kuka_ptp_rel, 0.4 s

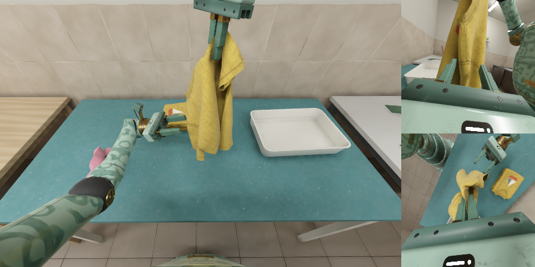R joints 138 2 -129 60 -62 106 52, 502 -33 496, -9 10 -99, 71 71 1, 3. L joints 42 4 -4 46 159 -129 -47, 506 70 261, -19 -93 31, -98 19 -1, 53. Torso joints 390. Base. Head 0 49. Camera 127 0 644, 66 0 -75, 0 -100 0

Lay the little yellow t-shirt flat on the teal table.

R: GRIP(0.0)
L: PTP_REL {A1 -2.03, A2 -2.37, A3 0.03, A4 5.15, A5 -4.25, A6 4.56, A7 -0.37}
L: GRIP(49.0)
